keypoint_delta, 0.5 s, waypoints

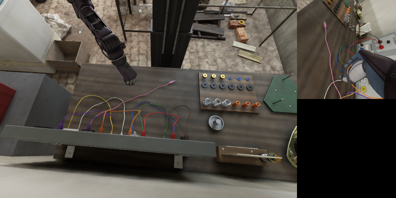R -113 609 328, -23 95 -20, 85 9 -52, 11, tips 12 23 104, 13 56 105, 5 36 63, -8 34 55, -18 33 50. Base. Camera 739, -2 93 36, 100 3 0

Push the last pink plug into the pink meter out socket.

R526504500605512564589502557t500500500i500500500m500500500r500500499l500500500 B500500500
